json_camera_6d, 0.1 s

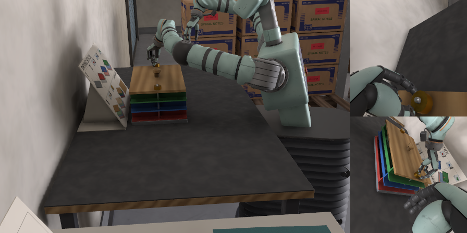R 88 -397 1936, 3 92 39, -67 31 -68, 45, tips 13 11 105, 17 68 105, 3 68 105. L -98 -249 1782, 3 92 39, 75 24 -61, 0, tips 4 -35 103, 23 -54 106, 6 -37 59. Base. Camera 1444, -3 -92 -39
{"right": {"position": [0.088, -0.397, 1.936], "rotation": [0.746, 0.241, -0.621, -0.665, 0.309, -0.680], "gripper": 0.045, "thumb": [0.013, 0.011, 0.105], "index": [0.017, 0.068, 0.105], "middle": [0.003, 0.068, 0.105]}, "left": {"position": [-0.098, -0.249, 1.782], "rotation": [0.656, -0.312, 0.687, 0.754, 0.238, -0.612], "gripper": 0.000, "thumb": [0.004, -0.035, 0.103], "index": [0.023, -0.054, 0.106], "middle": [0.006, -0.037, 0.059]}, "base": [0.000, 0.000, 0.000]}

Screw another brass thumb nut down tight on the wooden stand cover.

{"right": {"position": [0.091, -0.398, 1.936], "rotation": [0.746, 0.243, -0.620, -0.665, 0.309, -0.680], "gripper": 0.045, "thumb": [0.013, 0.010, 0.105], "index": [0.017, 0.067, 0.105], "middle": [0.003, 0.068, 0.105]}, "left": {"position": [-0.091, -0.251, 1.784], "rotation": [0.664, -0.309, 0.681, 0.747, 0.239, -0.620], "gripper": 0.005, "thumb": [-0.004, -0.026, 0.104], "index": [0.029, -0.053, 0.105], "middle": [0.006, -0.037, 0.059]}, "base": [0.000, 0.000, 0.000]}
